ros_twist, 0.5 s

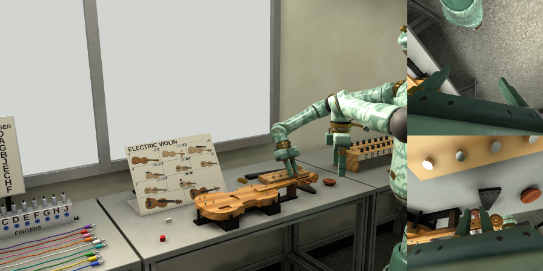R 507 -269 75, -33 37 -87, -76 -65 1, 20. L 381 220 269, 0 0 -100, 0 100 0, 110. Base. Camera 576 1511 684, 19 -95 -23, -98 -19 -3

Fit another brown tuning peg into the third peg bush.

right_twist: {linear: {x: -0.002, y: 0.003, z: -0.006}, angular: {x: 0.00, y: 0.00, z: 0.00}}
right_gripper: {position: 0.000}
left_twist: {linear: {x: 0.000, y: 0.000, z: 0.000}, angular: {x: 0.00, y: 0.00, z: 0.00}}
left_gripper: {position: 0.110}
cmd_vel: {linear: {x: 0.000, y: 0.000}, angular: {z: 0.000}}
